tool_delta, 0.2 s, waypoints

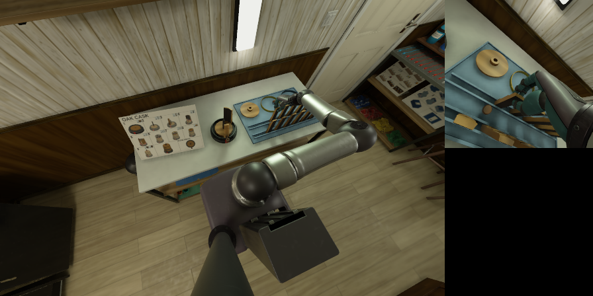R 364 770 654, 0 100 0, -35 0 94, 7, tips 15 36 124, 23 58 126, 6 58 125, -9 41 59, -21 40 53. Base. Camera 919, 0 90 43, 100 0 0

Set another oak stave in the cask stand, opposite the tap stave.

R525511418500500500493t501507498i500497499m500497498r500501500l500501499 B500501500
